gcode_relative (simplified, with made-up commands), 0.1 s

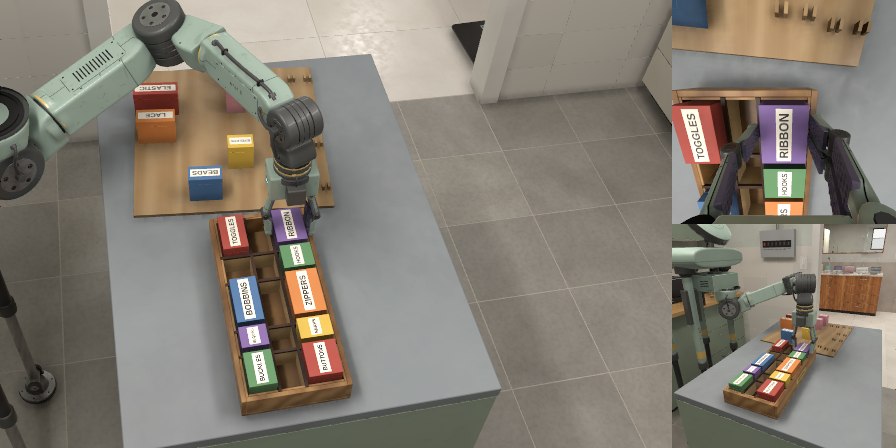R 702 -162 949, 0 0 -100, 100 -1 0, 61. Base. Camera 462 -1129 2136, 21 61 -76, 97 -23 8

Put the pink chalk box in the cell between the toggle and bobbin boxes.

G91 G1 X0.0 Y0.0 Z3.9 A0.0 B0.0 C0.0 S68.0
